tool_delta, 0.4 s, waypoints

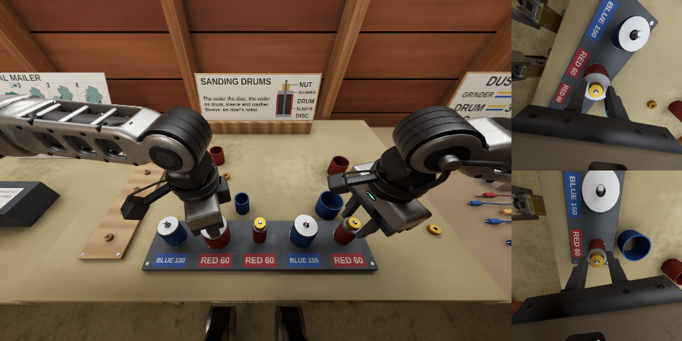R 205 330 161, 0 100 0, -27 0 96, 35. L -90 330 162, 0 100 0, -33 0 94, 36. Base. Head 0 47. Camera 1264, 0 73 68, 100 0 0

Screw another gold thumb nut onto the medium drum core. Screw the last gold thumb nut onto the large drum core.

R500500496500500498500 L500500495500500497500 B500500500
